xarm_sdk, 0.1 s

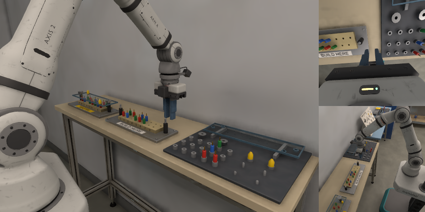R 542 78 101, 1 0 -100, 14 -99 0, 18. Base. Camera 48 -515 373, 58 76 -29, 80 -61 -1
arm.set_servo_cartesian([542.3, 77.8, 100.8, -179.8, -0.4, 8.3])
arm.set_gripper_position(136)
base.move(0.0, 0.0, 0.0)

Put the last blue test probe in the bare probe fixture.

arm.set_servo_cartesian([547.8, 22.7, 100.6, -180.2, -0.2, 8.1])
base.move(0.1, 0.0, 0.0)
